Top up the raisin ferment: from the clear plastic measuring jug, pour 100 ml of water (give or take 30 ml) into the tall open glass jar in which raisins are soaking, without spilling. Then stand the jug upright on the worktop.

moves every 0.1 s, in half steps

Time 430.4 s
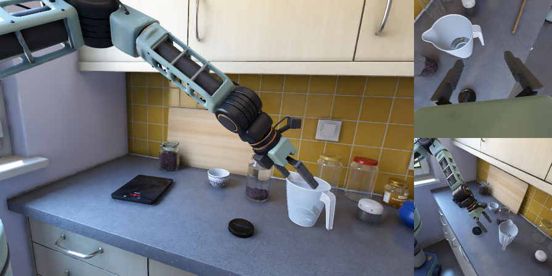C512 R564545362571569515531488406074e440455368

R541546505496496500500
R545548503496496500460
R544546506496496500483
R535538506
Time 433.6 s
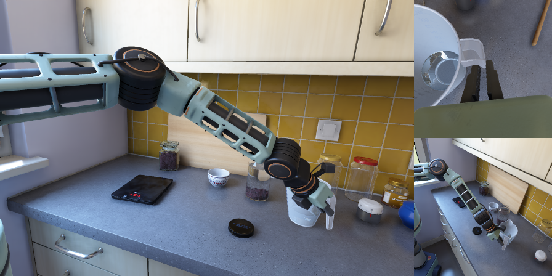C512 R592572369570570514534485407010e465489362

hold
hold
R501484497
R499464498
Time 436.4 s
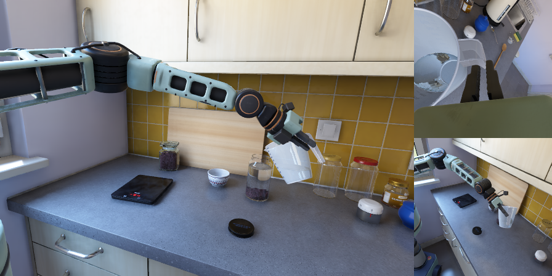C512 R582530383586551496537432437010e438481381

R484470526478500484500
R489474517482500487500
R491478514483500489500
R494482510486500491500
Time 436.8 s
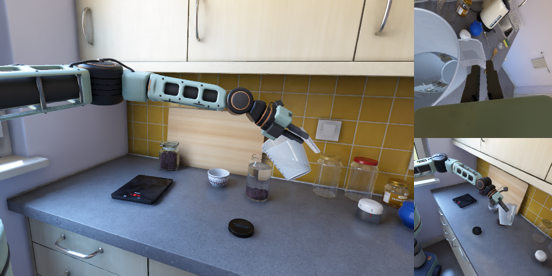C512 R580525387590542490531422446010e432491387

R495484507489500492500
R497486504490500494500
R497486504493500495500
R496486502493500495500
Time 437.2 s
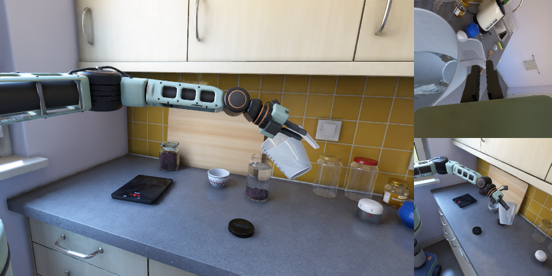C512 R580523388591538488528417452010e430495389

R496486505493500495500
R496486505493500495500
R496486505495500496500
R496488505495500496500
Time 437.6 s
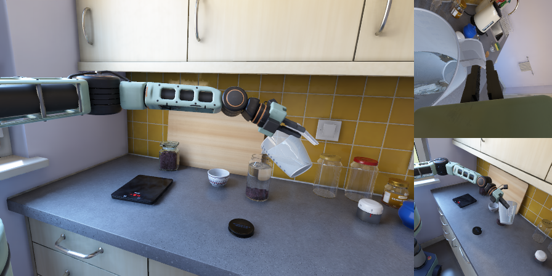C512 R579521389593535486526414455010e429498389

R496486505493500495500
R496488505
R496490505495500496500
R496490502496500497500
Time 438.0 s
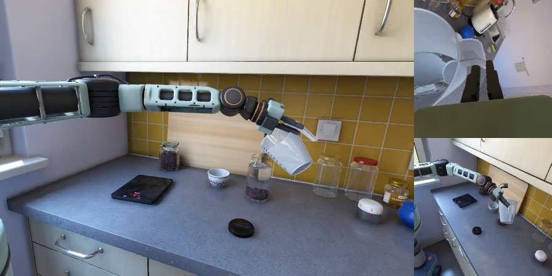C512 R578519390593532485523412459010e428501390

R496494502
hold
hold
hold
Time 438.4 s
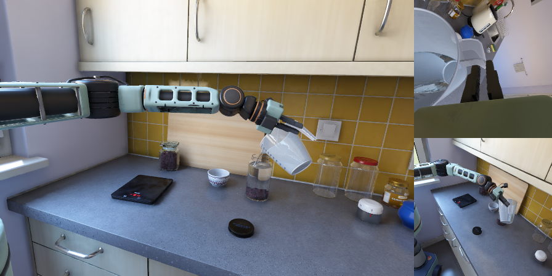C512 R578519391594532484523411460010e428501390

R504510491509500504500
R510524481518502509500
R512536476526502516500
R509542470530506518500
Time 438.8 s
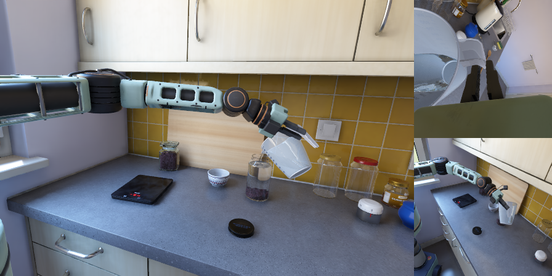C512 R579523388592538487527417452010e430497389

R502540465533508519500
R497542463534512518500
R492544463533514516500
R492550459533516516500
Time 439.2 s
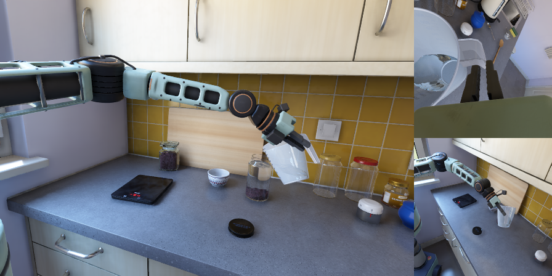C512 R579532381585551490532435431010e434488386

R492560459535516515500
R494564458536516513500
R495570455536516513500
R495568455534516514500
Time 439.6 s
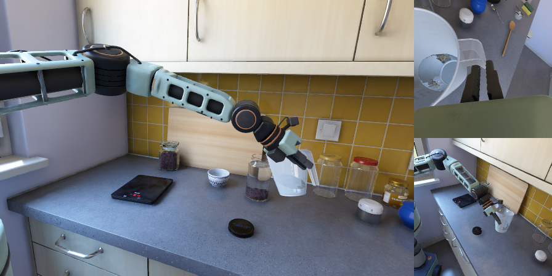C512 R578545373580560494528455415010e438483382

R493568456534514514500
R494566458533514512500
R495564460533514512500
R495562464531514511500
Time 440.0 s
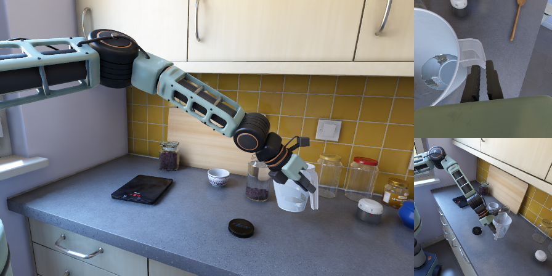C512 R577557365575566501522476406010e446477375

R496560471525510509500
R496558480519508506500
R497554486512504505500
R499546494508502503500
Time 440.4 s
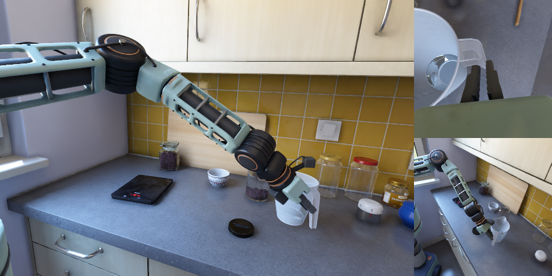C512 R577568362572569504519487403010e451480373

R500532496
R499522498
hold
R498504501
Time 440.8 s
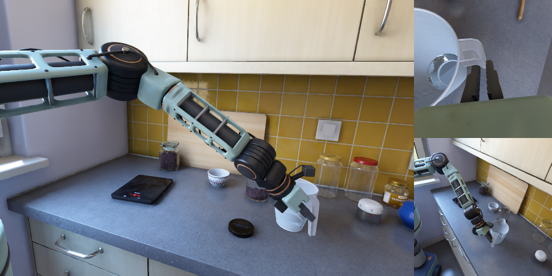C512 R577572361572569505518488402010e452484373

hold
R500500500
hold
R500500500498500501512
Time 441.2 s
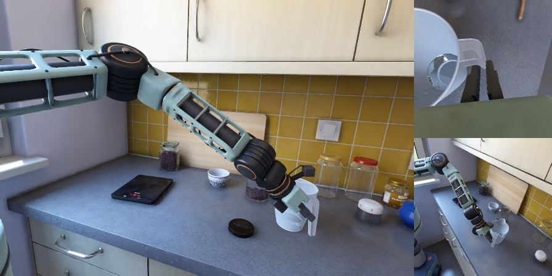C512 R577572361572569505518488402010e452485373

hold
hold
hold
hold
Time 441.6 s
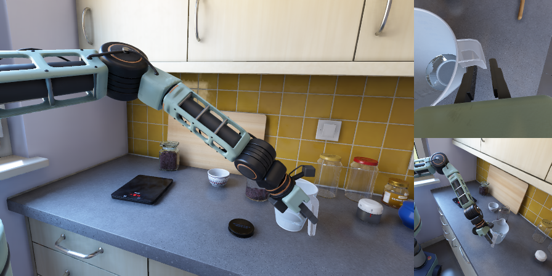C512 R577573361572569505518488402022e452484373

hold
R496498502e494504506
R488490502
R474478498
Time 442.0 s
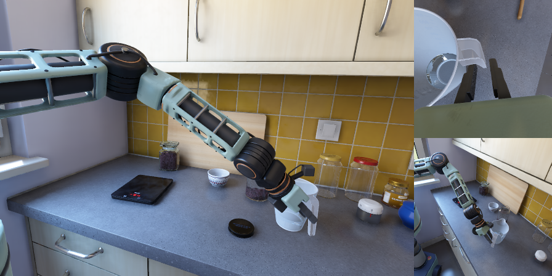C512 R576572361572569505518488403022e451485374

R457462496
R443450491
R433440484
R424436484
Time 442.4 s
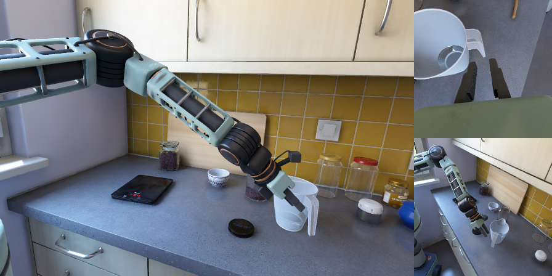C512 R565562360572569505519488403022e442477377

R424430484
R425428487500502500540
R435430492500502500540
R443436494500500500540
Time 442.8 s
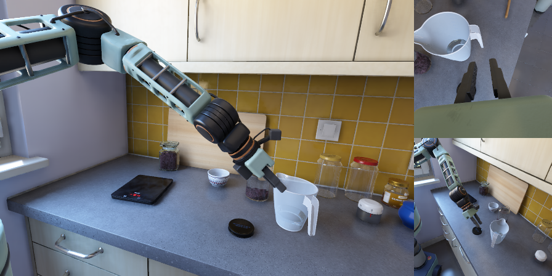C512 R551549358573569505518488402022e429464379

R455448497500500500540
R466460495500500500540
R480478497500500500540
hold
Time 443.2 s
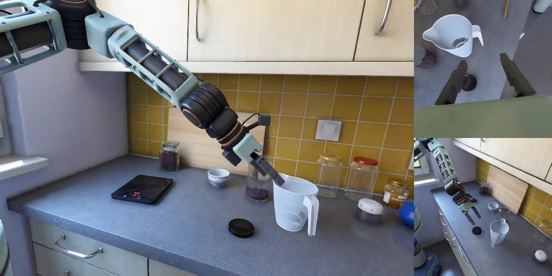C512 R545543357573569505518488402067e422456377

hold
hold
hold
hold
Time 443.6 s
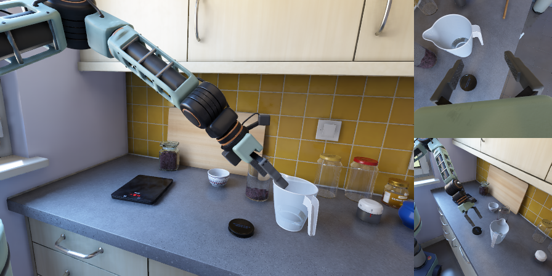C512 R545543358573569505518488402080e422455377

hold
hold
R500498500
hold
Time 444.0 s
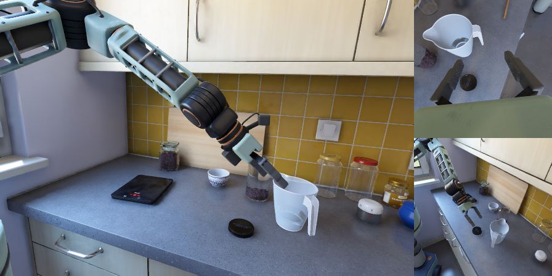C512 R545543358573569505518488402080e422455377

hold
hold
hold
hold
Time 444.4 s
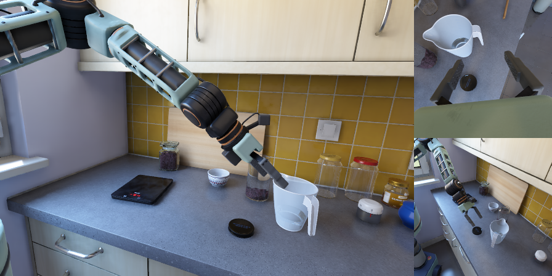C512 R545543358573569505518488402080e422455377

hold
hold
hold
hold
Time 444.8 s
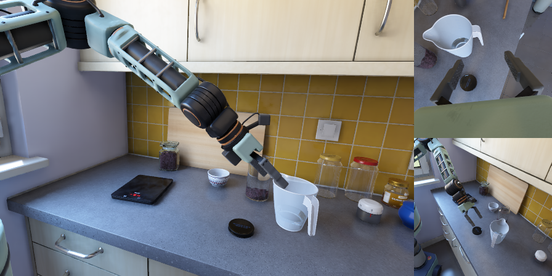C512 R545543358573569505518488402080e422455377

hold
hold
hold
hold
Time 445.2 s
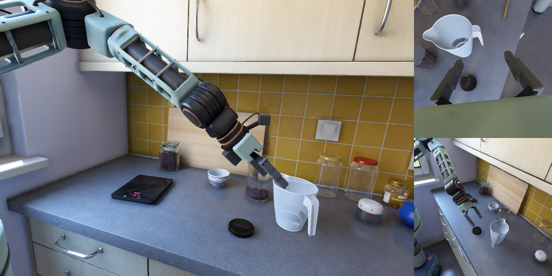C512 R545543358573569505518488402080e422455377

hold
hold
hold
hold
hold
hold
hold
hold
hold
hold
R501500497
hold
R497500504
hold
hold
hold
hold
hold
hold
hold
hold
hold
hold
hold
hold
hold
hold
hold
hold
hold
hold
hold
hold
hold
hold
hold
hold
hold
hold
R501500497
hold
hold
hold
R500498500
hold
R500498500
hold
hold
hold
hold
hold
hold
hold
hold
hold
hold
hold
hold
hold
hold
hold
hold
R501500497
hold
R498500501
R499500503
hold
hold
hold
R500498496
hold
hold
hold
R502500499
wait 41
R501498497
hold
hold
R498500501
Re497502504
done
